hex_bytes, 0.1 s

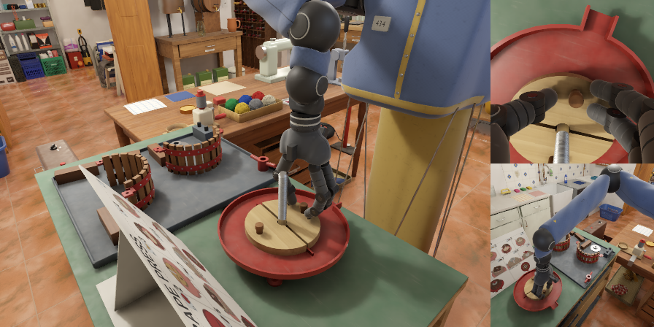R 109 432 582, 1 100 -5, 71 -4 -70, 36, tips 0 -29 176, 15 30 177, -15 29 178. Base. Camera 520, -2 49 87, 100 4 0

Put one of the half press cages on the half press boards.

7FA805768800800800C3D8007F780D8007F880D800800800800800800
